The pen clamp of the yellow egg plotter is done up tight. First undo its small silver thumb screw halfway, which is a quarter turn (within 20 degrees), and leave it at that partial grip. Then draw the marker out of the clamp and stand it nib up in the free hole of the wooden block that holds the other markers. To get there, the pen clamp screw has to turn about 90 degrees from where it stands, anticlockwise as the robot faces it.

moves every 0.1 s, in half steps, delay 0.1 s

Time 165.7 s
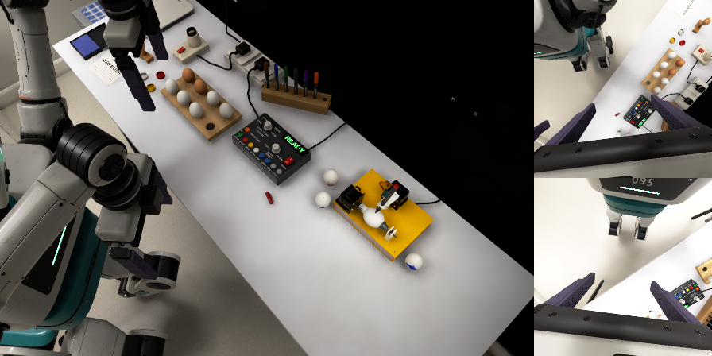C560 R443666316500600500507500600128e399613257 L435652395500600500507500600128e375616428

hold
R500506500 L500506500
R500520500e500518500 L500520500e500518500
R500536500e500536500 L500534500e500536500
R500542500e500544500 L500542500e500544500
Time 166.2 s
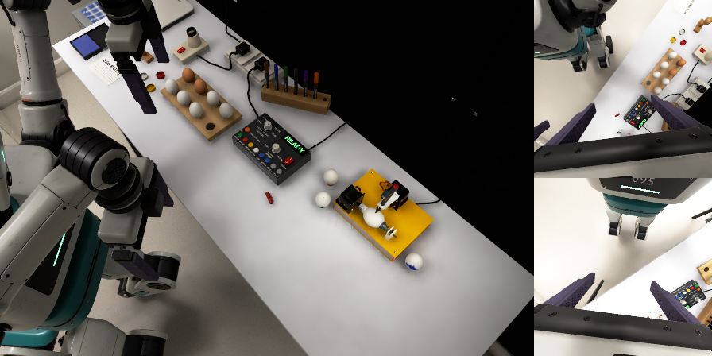C560 R443669316500600500507500600128e399615256 L435656395500600500507500600128e375617428

R500536500e499542502 L500538500e501540498
R500524500e499530502 L500524500e501528498
hold
hold
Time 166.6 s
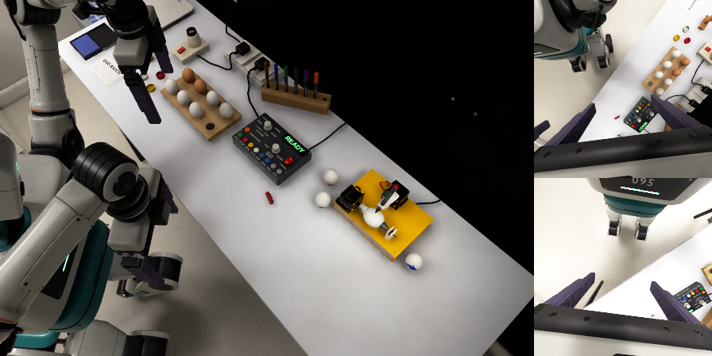C560 R443676316500600500507500600128e399623257 L435662395500600500507500600128e375626428

hold
hold
hold
R523504505507508492460
R553506511516514482460
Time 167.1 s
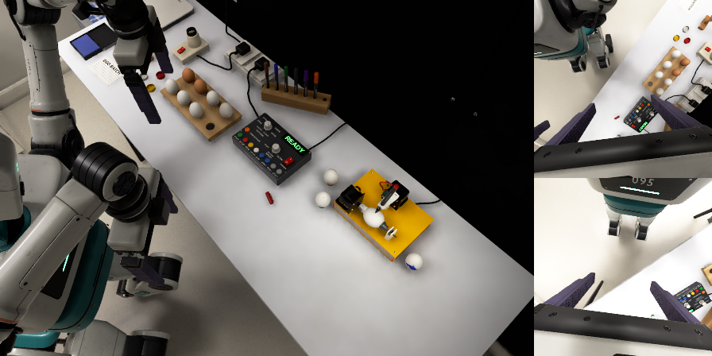C560 R443676316500600500507500600128e399623257 L435662395500600500507500600128e375626428

R580512513524520476460
R598518516530526472500e504508468
R610524518534526471460e506510468
R614528518536526472460
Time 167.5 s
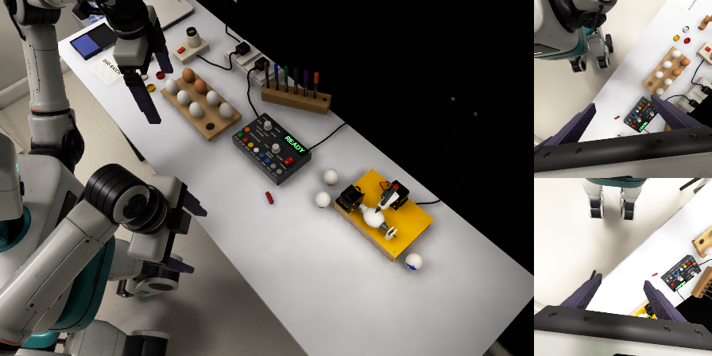C560 R459679319518597515520481596088e400625251 L435662395500600500507500600128e375626428

R617532516538526472472
R618534517538524472500
R619538515540522475500e529528480
R617540516541522475500
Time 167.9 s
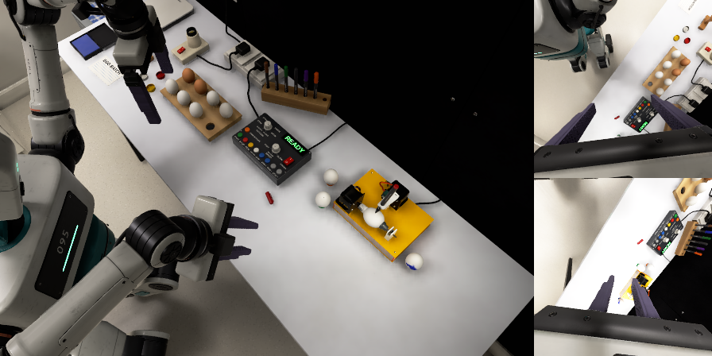C560 R485685322541584535531451582040e405630245 L435662395500600500507500600128e375626428

R615540516543520476500
R610538516545518477500
R606538517547518479500
R599536519548516480500
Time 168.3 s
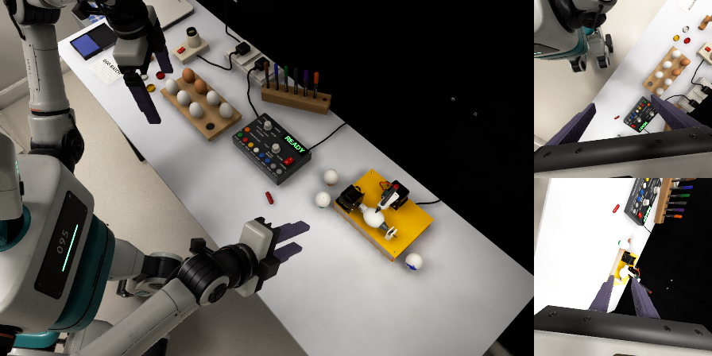C560 R510694326560562551531423556040e414639243 L435662395500600500507500600128e375626428

R590534520548512482500
R579530521548510482500
R564524523543508484500e545578518
R548518520536506486500e538586506
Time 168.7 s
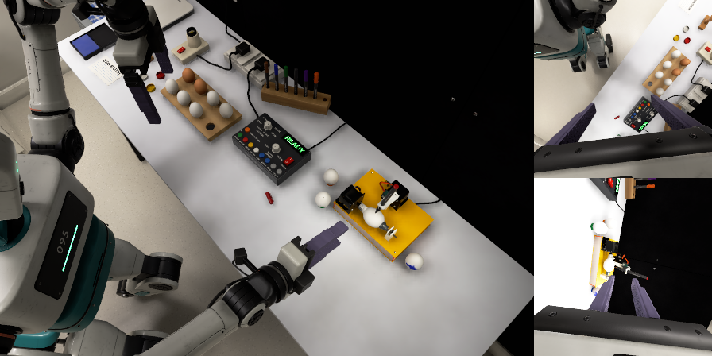C560 R530702331571532562524405522040e425654246 L435662395500600500507500600128e375626428

R537516516524504491500e528576503
R528514511512504495500e520558504
R516508509505502497500e511534506
Re503508505
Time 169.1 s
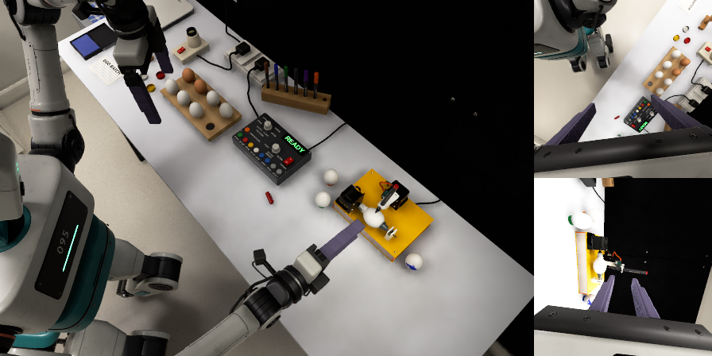C560 R538706334575516564518402503040e432670247 L435662395500600500507500600128e375626428

hold
hold
R509502511500498500477
R519504521
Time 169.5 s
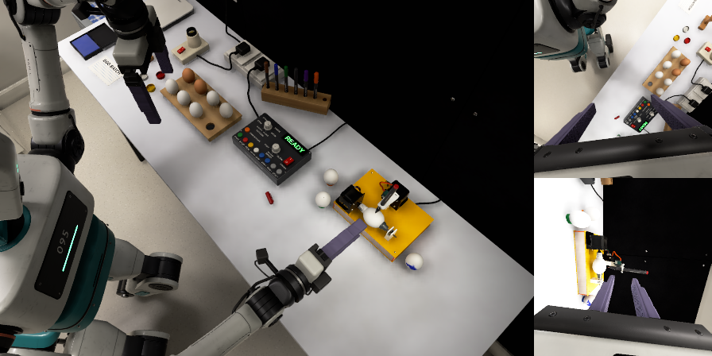C560 R539706335575515564517402503040e432671248 L435662395500600500507500600128e375626428

R520506523
R517502526501498498500
R517502526501496498500e510586509 Le500500500
R524506518e505606516
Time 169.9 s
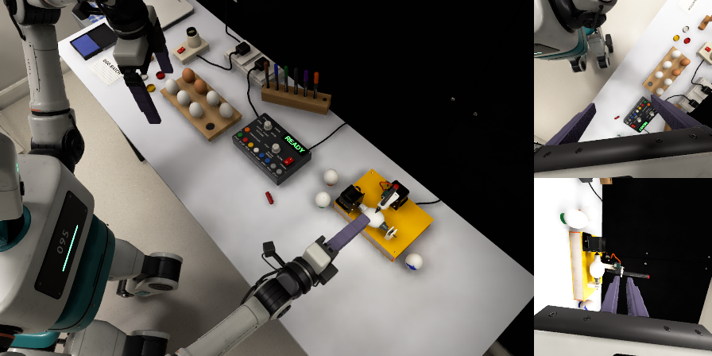C560 R543706340574514565517401503017e435680251 L435662395500600500507500600128e375626428

R530506512e501594536
R524504516e499566548
R520504517
R515502513 L500500500
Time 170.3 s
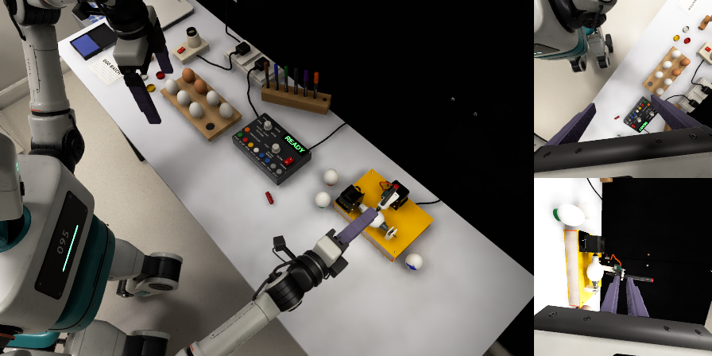C560 R548708344573515566517402503017e435699258 L435662395500600500507500600128e375626428

R510502509500498500500
R507500504
R503500503
hold
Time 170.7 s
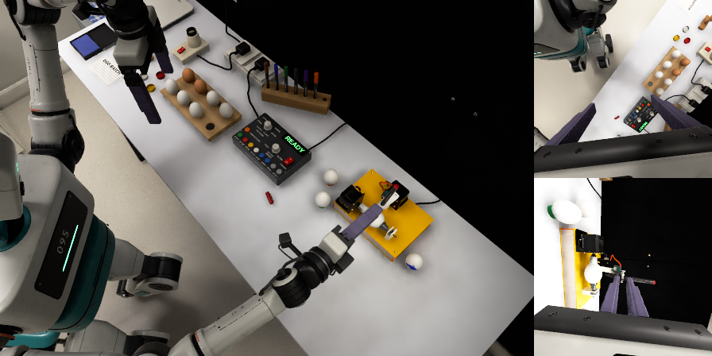C560 R550709346573515567517402503017e435702265 L435662395500600500507500600128e375626428

hold
R500498500523506520500
R500498500547510542500
R500500500563512558500
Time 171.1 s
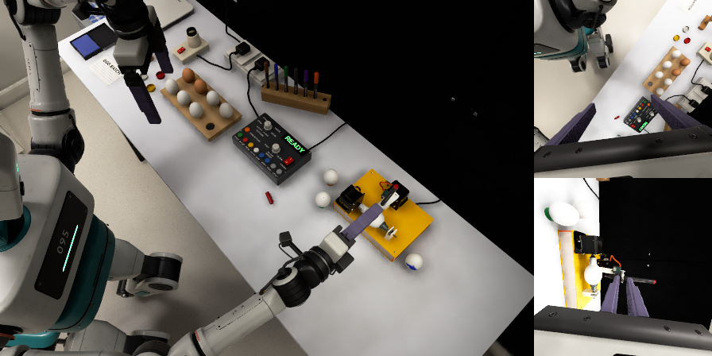C560 R550709347573515567523403496017e435701265 L435662395500600500507500600128e375626428

R500500500573514567500
R500498500578516571500
R501500498578518571500
R500502500578516571500
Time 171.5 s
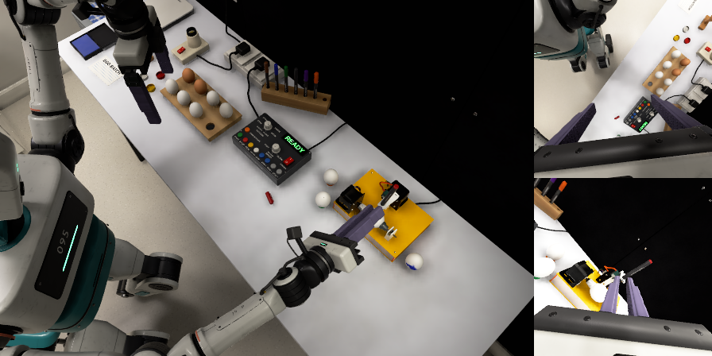C560 R550708347573515567560440447017e435700265 L435662395500600500507500600128e375626428

R500500500578516571500
R500500500577516573500
R501500498577516573500
R500500500578516571500
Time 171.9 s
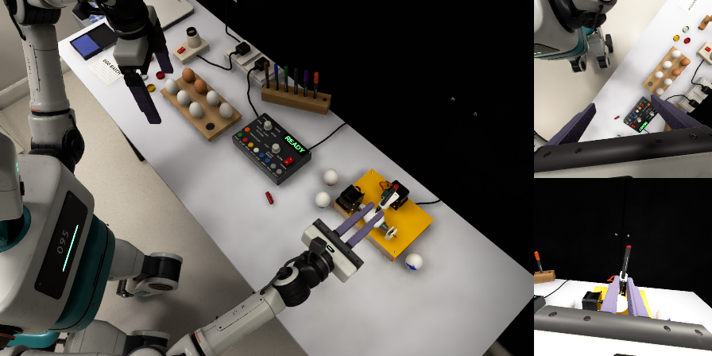C560 R550709347573515567564517425017e436697264 L435662395500600500507500600128e375626428

R500500500578516571500
R500500500578516571500
R500498500576516571500
R499498502574516570500
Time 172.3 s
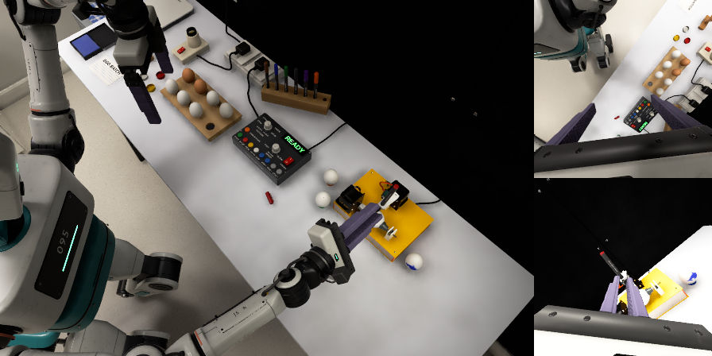C560 R550709346573515567527583452017e436695264 L435662395500600500507500600128e375626428

R500500500570514564500
R500502500542508539500
R500502500513502512500
hold
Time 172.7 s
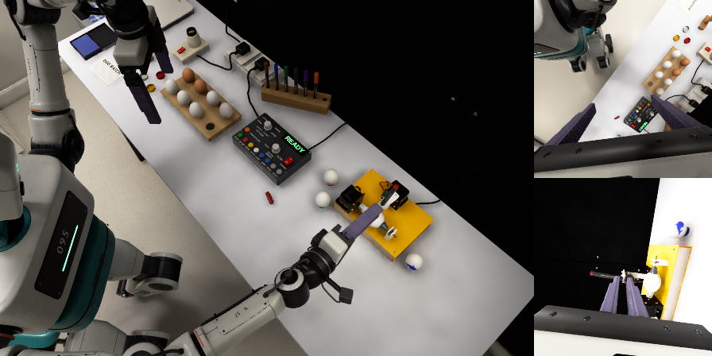C560 R550709346572515567483598496017e436693264 L435662395500600500507500600128e375626428

R499498502500500500500
R500500500
hold
R505500504501502498500
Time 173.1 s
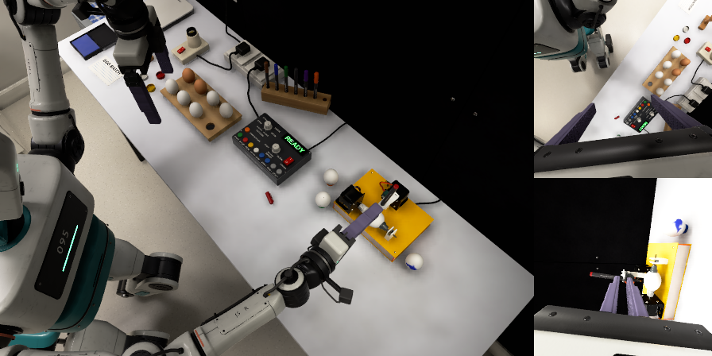C560 R550709347572515567482598497017e436693264 L435662395500600500507500600128e375626428

R510502507501504498500
R510504507
R506502506
hold
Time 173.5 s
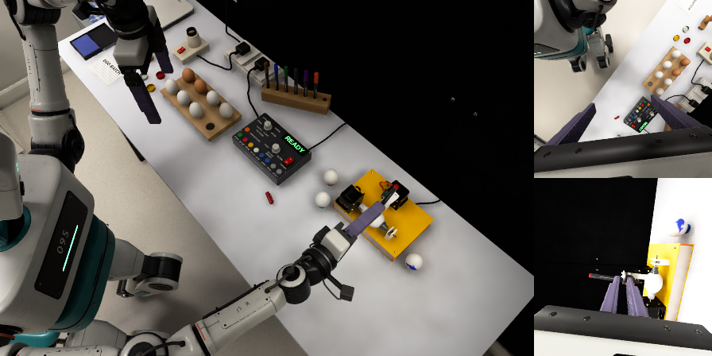C560 R552709348574515566483599497017e436694268 L435662395500600500507500600128e375626428

hold
hold
R501500498500500500483
hold
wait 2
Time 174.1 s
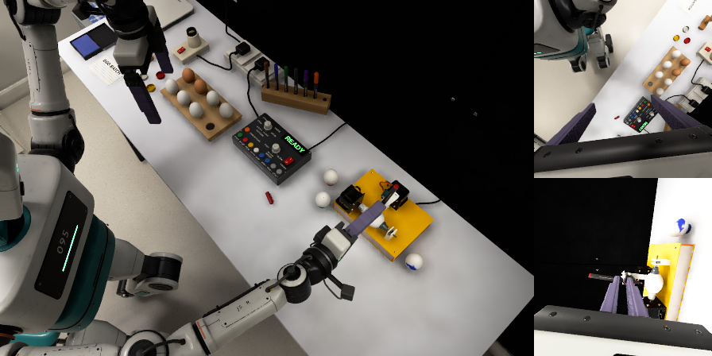C560 R552709348574514566483599497017e436694269 L435662395500600500507500600128e375626428

hold
hold
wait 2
R500502500467494471500
R500502500435488441500
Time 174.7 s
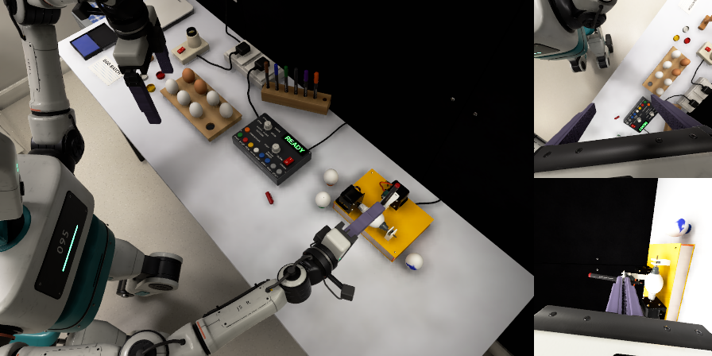C560 R552709348574514566483599497005e436694269 L435662395500600500507500600128e375626428

R500500500425486432500
R500498500425486432500
R500498500425486432500
R500500500425484432500
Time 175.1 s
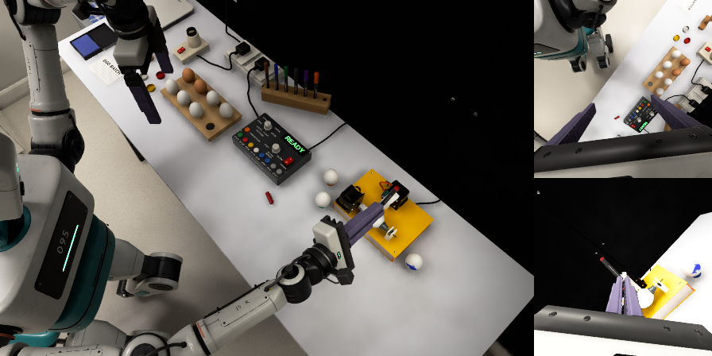C560 R552709348574514566531579448005e436696269 L435662395500600500507500600128e375626428

R499500502423484431500
R500500500428486435520
R500500500458492461500
R500500500487498488500
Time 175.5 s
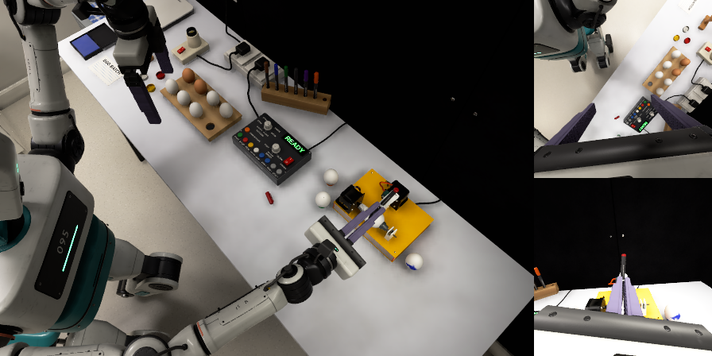C560 R552709348573514566565515425005e435698270 L435662395500600500507500600128e375626428

hold
R500500500500500500500
hold
hold
R497498497
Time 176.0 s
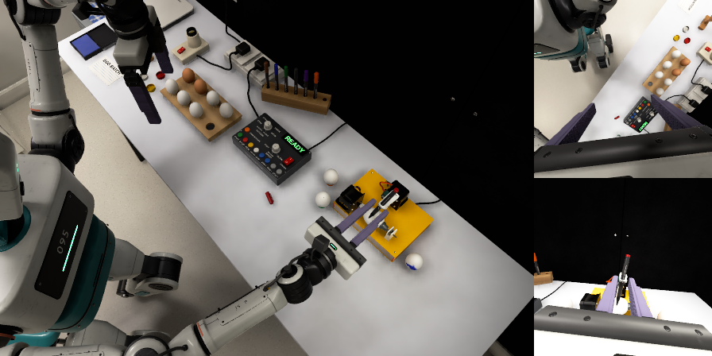C560 R552709348574514566566507425025e435699269 L435662395500600500507500600128e375626428

R492496491
R482492477
R474492464
R472490443
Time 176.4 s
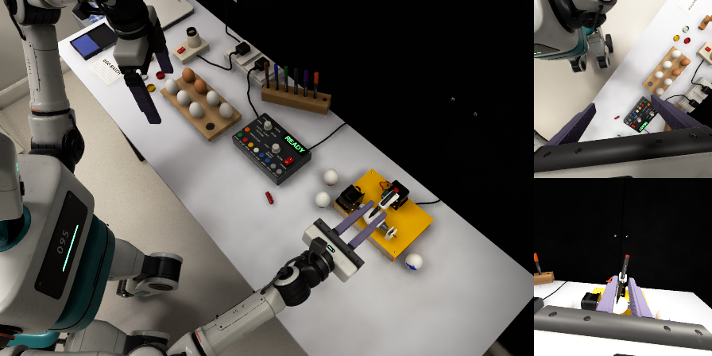C560 R550708346574514566566507425025e436697263 L435662395500600500507500600128e375626428

R476486429
R487482422
R496480421
R505482420e486510451
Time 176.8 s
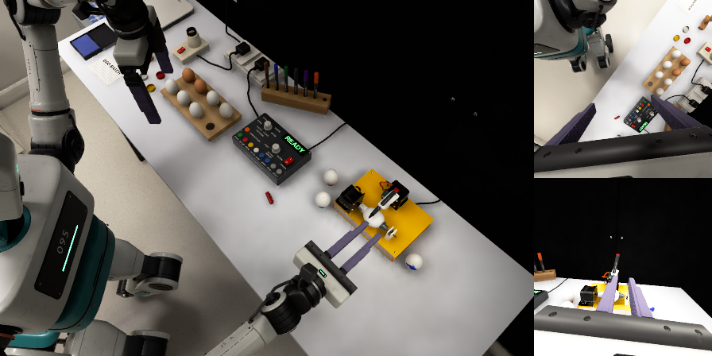C560 R546705331574514566566507425025e434692244 L435662395500600500507500600128e375626428

R513482420
R517482421
R521484423
R520484431
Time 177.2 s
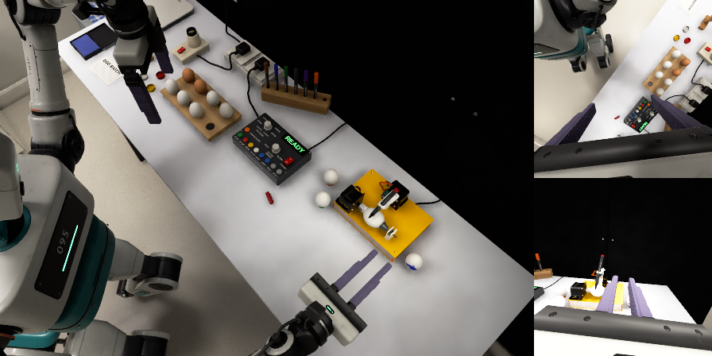C560 R548701313574514566566507425025e431695235 L435662395500600500507500600128e375626428

R518488445
R515490459
R511492472
R507496485
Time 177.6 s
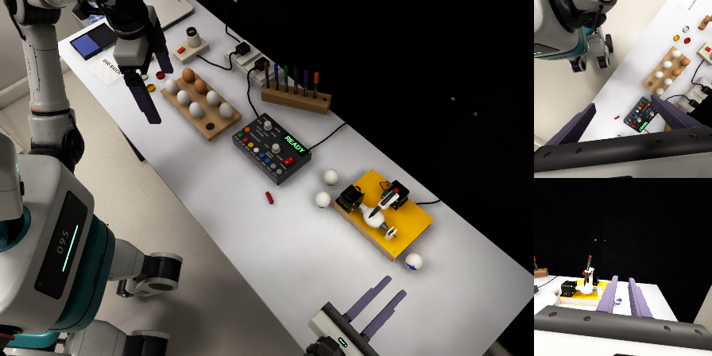C560 R552698300573514566566507425025e430696235 L435662395500600500507500600128e375626428

hold
hold
hold
L500500500498498499500
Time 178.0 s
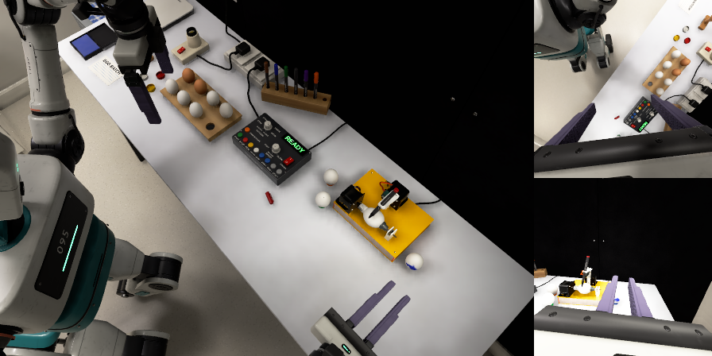C560 R553698299574514566566507425025e430696235 L435662395500600500507500600128e375626428

L502500501494494498500
L506502500491488495500
L511502499485480493500e484508512
L513500500480472491500e478510516
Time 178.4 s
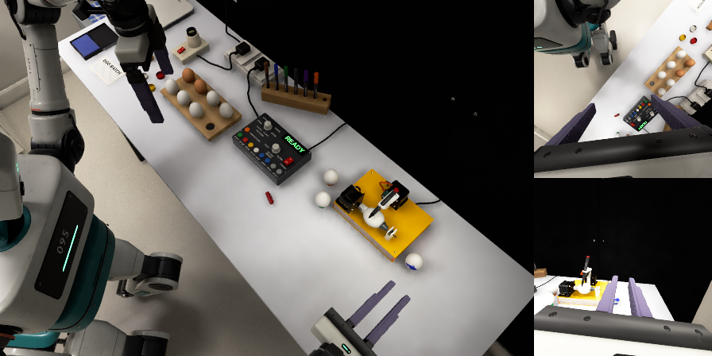C560 R553698299574514566566507425025e430696235 L436662395503600495500505600128e374627430

L517498499471466491500e476516524
L521496498465460491500e472522529
L526492498461456492500e469528532
L530488499454450494500e468532536
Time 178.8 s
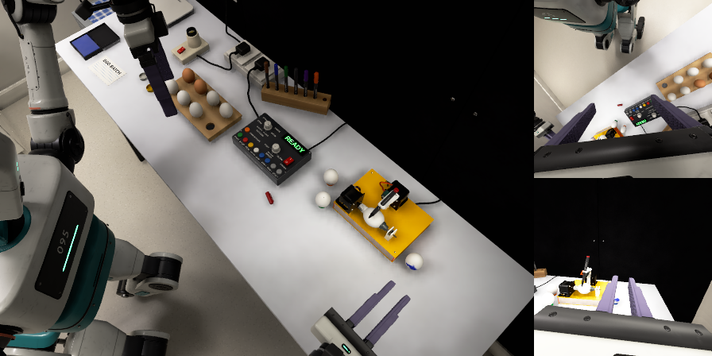C560 R553698299574514566566507425025e430696235 L440662394514596474473529592128e369630434

L535482501445446495500e466540540
L539474502437442499500e466546542
L545468504429442505500e470552541
L549460510424442509500e474558542
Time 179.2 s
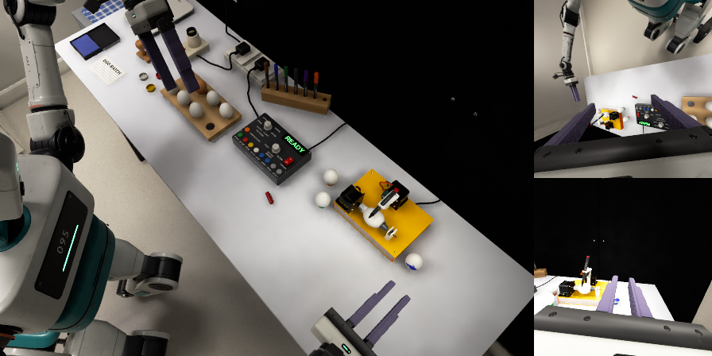C560 R552698299574514566566507425025e430696235 L448657395533577445442562552128e361639443

L551454516415442515500e478564541
L553450523407446523500e483568539
L557448531400452529500e492574537
L561450538394460535500e502576534
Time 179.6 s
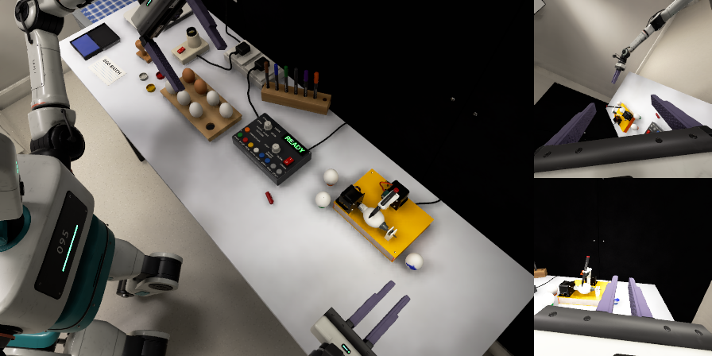C560 R552698299574514566566507425025e430696235 L460647399554537424425562477128e356653452

L566456544390466541500e511576531
L571466546389474546500e521576528
L575476543385484551500e529572522
L578492538386492556500e537568516
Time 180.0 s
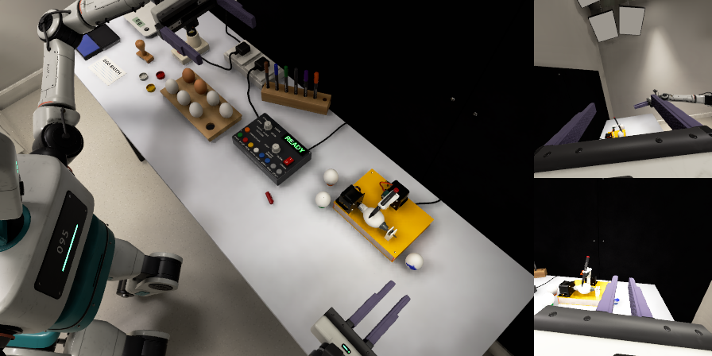C560 R552698299574514566566507425025e430696235 L475638409567491427426493433128e359669459

L585506529387498558500e544564512
L587522515391502560500e554556509
L589536499396506561500e556544503
L586548481401510561500
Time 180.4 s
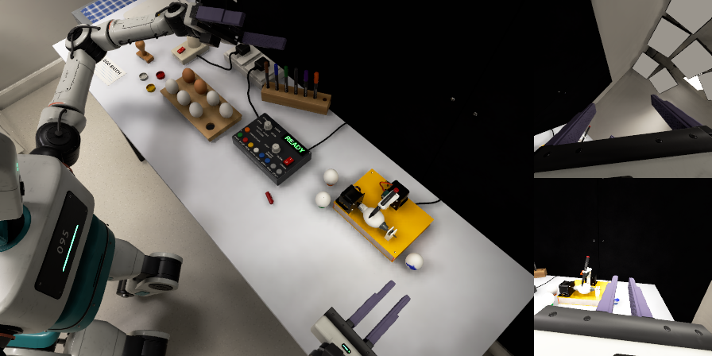C560 R553698299574514566566507425025e430696235 L494641413578469445449418474128e369683461

L583562464407512563500
L576570447415512563500
L564570437424510562500
L553576427432508560500e559494485
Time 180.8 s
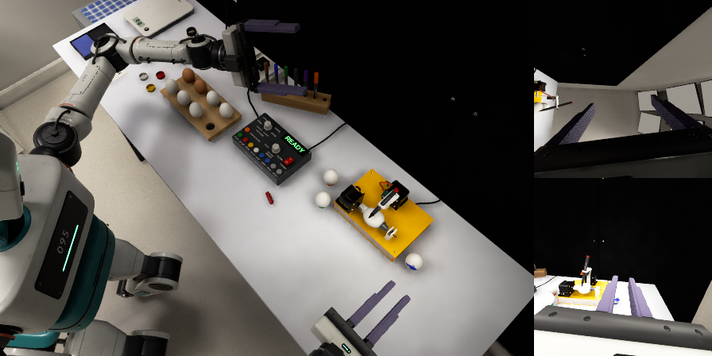C560 R553698299574514566566507425025e430696235 L512654404587475458494409542128e383690460

Re500500500 L543582424439504558500e556490482
Re502502501 L532582426446502556500e552486481
L520578431456498553500e547484479
L511574434463496549500e542480480
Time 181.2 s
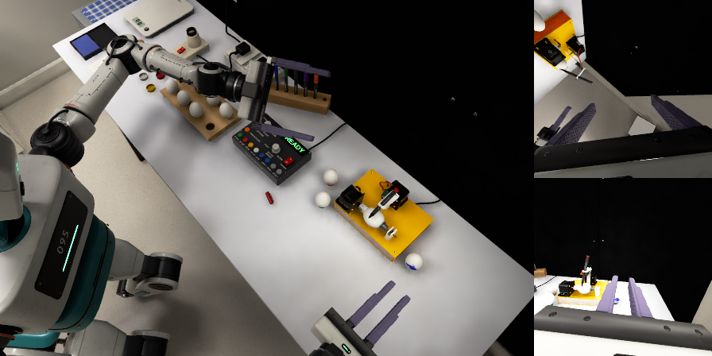C560 R553698299574514566566507425025e430696235 L520672387592497462530442576128e396688456

L504568442470494543500e535476482
L499564456475492538500e531478483
L494556465481490534500e526478483
L492546472487490527500e521478486
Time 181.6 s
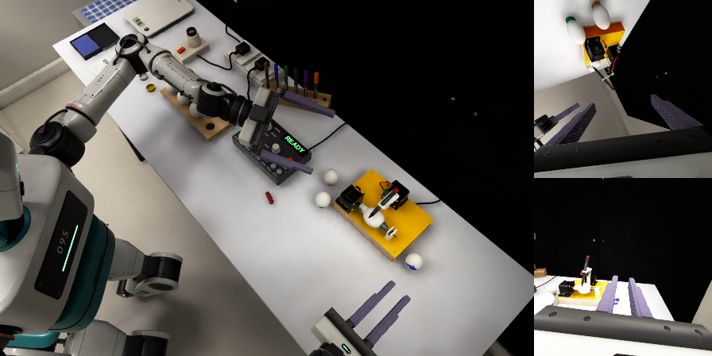C560 R553698299574514566566507425025e430696235 L521687376592518465539472588128e404684452

L492538479491492522500e516480488
L494530486493494517500e511484491
L495520490494496511500e509490492
L497510495496496507500
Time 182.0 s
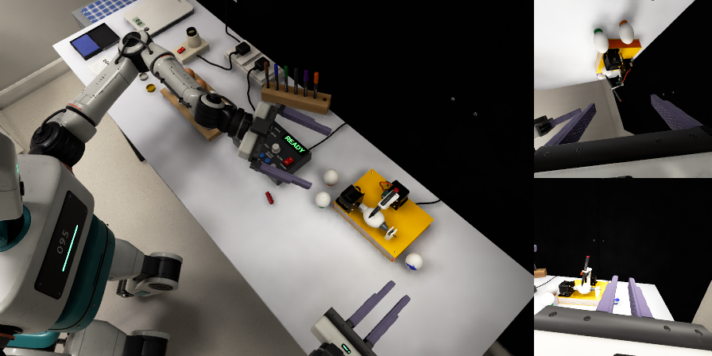C560 R553698299574514566566507425025e430696235 L519695372590530469537485592128e408680449

L498504499
hold
R500500500
hold
L503500499500500500460
L516504484499494497460
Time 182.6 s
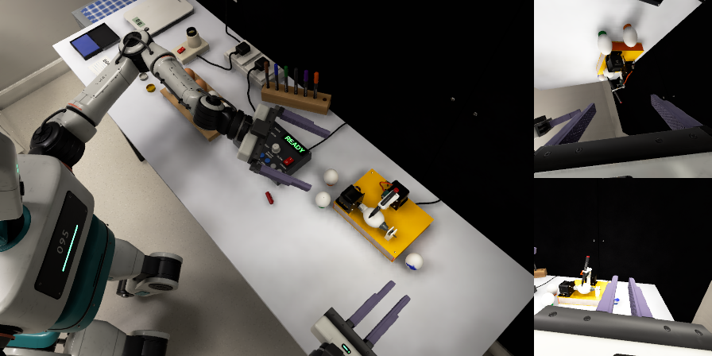C560 R553698299574514566566507425025e430696235 L519696371590531470536487592128e409679448

L531510464497486497460
L546516448493478496500
L557516439490472493460
L561516442488468490460e585516405
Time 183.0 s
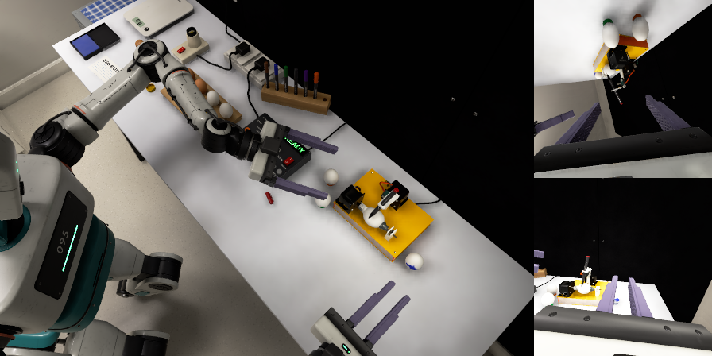C560 R552698299574514566566507425025e430696235 L527698363594528480524490597094e419681441

L560516450487468489460
L556514461487470488460
L553512471487470488478
L546510481489474488500
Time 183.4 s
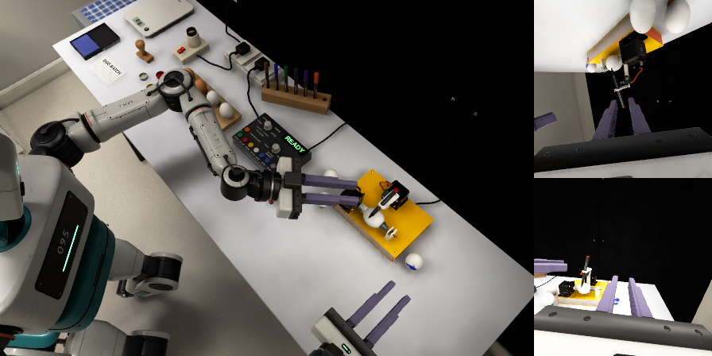C560 R553698299574514566566507425025e430696235 L540702352598519501500498600024e435686420

L539508489491478489500
L533506496494484492500
L528506496497490495500e510506461
L525504502499496497500e504500480
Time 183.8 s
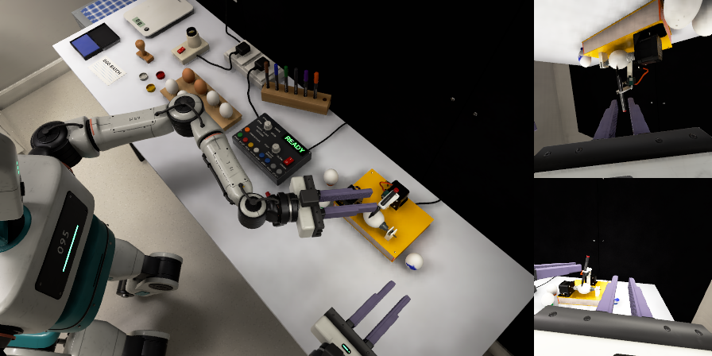C560 R553698299574514566566507425025e430696235 L549703350598513514485505599025e441691404

L520506502e504498487
L512504502e502498494
Le501504498
hold
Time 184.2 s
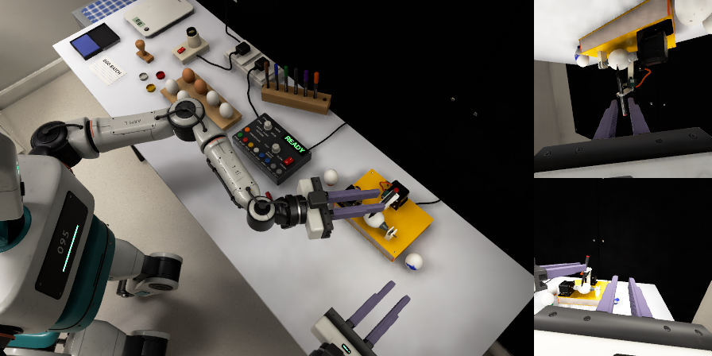C560 R553698299574514566566507425025e430696235 L552704350598512515484505599025e442691401

hold
hold
hold
L506500502502500492500
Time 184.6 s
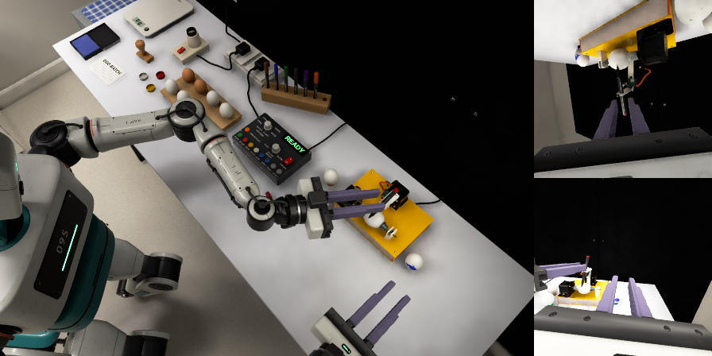C560 R553698299574514566566507425025e430695235 L552704350598512515484505599025e442691401

L512502502505500485500
L519504500507500479500
L520500502508500475500
L516500501506502481500
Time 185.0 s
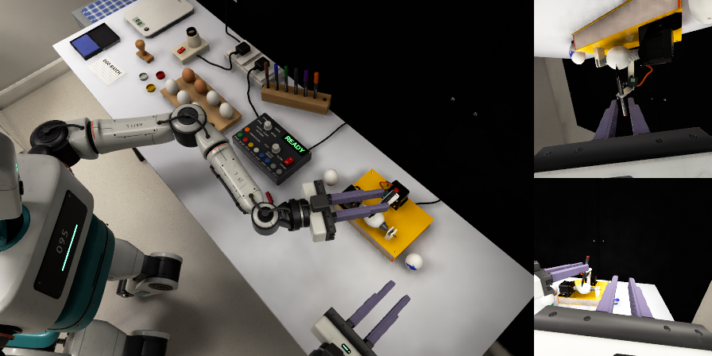C560 R553698299574514566566507425025e430695235 L555704350599500516484503599025e443694399

L513498500504502489500
L508498502502500494500
L506500502
hold
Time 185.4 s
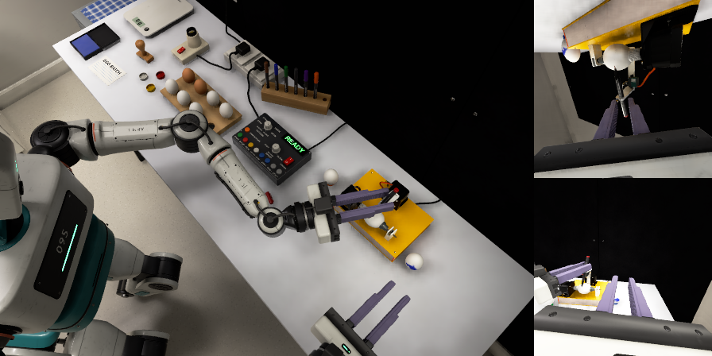C560 R553698299574514566566507425025e430695235 L558704351599491515485502599025e443697397

hold
L500500500500500500497
hold
hold
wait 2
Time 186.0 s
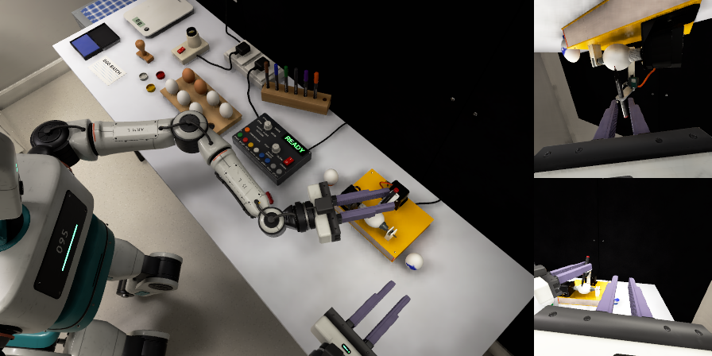C560 R553698299574514566566507425025e430695235 L558704351599491515485502599023e443697396

L500500500500500500497
hold
L500500500500500500497
hold
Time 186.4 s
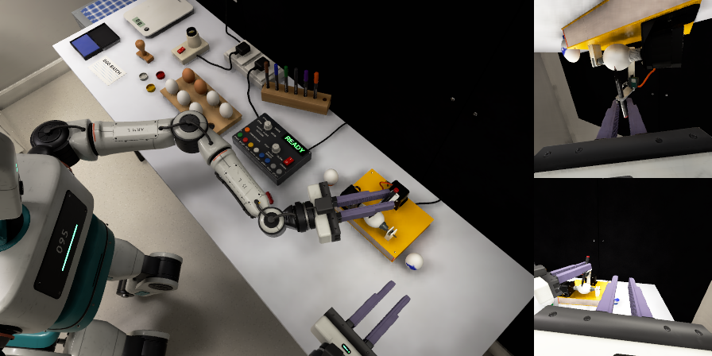C560 R553698299574514566566507425025e430695235 L558704351599491515485502599015e443697396

L500498500500500500497
hold
L500500500500500500497
hold
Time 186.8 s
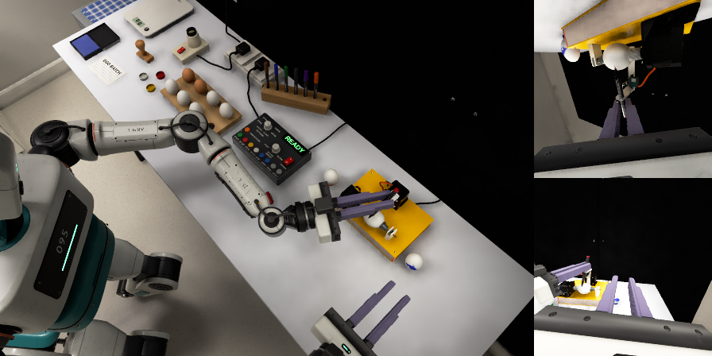C560 R553698299574514566566507425025e430695235 L558704351599491515485502599010e443697396

L500500500500500500497
hold
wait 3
L502498501494498504500
L503494503489496509500e501484498
